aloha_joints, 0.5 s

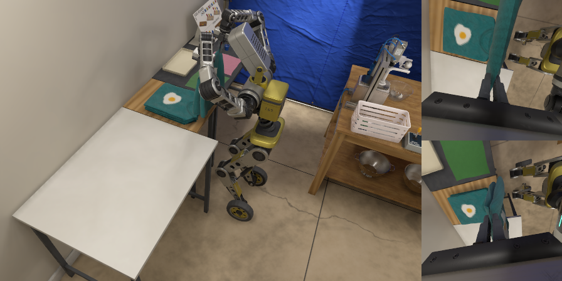R joints 143 36 -92 101 -46 101 -18, 320 -108 415, 13 10 -99, -99 2 -13, 6. L joints 153 39 -105 101 -41 98 -28, 324 133 415, 13 -10 -99, -99 1 -13, 7. Torso joints 357. Base. Camera -258 1431 1385, 25 -64 -73, -91 -40 4
[2.669, 0.673, -1.833, 1.761, -0.720, 1.705, -0.497, 0.07, 2.504, 0.626, -1.606, 1.754, -0.799, 1.764, -0.318, 0.06, 0.357, 0.000, 0.000, 0.000]

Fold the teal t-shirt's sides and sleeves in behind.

[2.692, 0.722, -1.803, 1.951, -0.618, 1.655, -0.362, 0.06, 2.529, 0.726, -1.596, 1.963, -0.684, 1.713, -0.206, 0.06, 0.357, 0.000, 0.000, 0.000]
